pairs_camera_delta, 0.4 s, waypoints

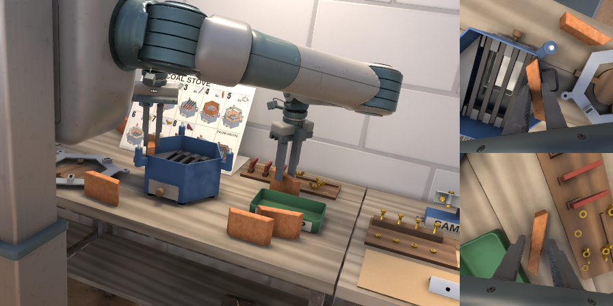R 163 66 1367, -10 93 35, 79 -13 59, 40. L -220 -32 1299, -11 93 35, -98 -5 -17, 19. Base. Camera 589, 11 -93 -35

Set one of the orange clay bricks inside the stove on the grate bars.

R: position x=+0 y=+0 z=+0 rotation rx=-0.1 ry=-0.1 rz=+0.4 grip=-40 | L: position x=-1 y=+0 z=+0 grip=+13 | base forward=+0 left=+0 turn_left=+0.0
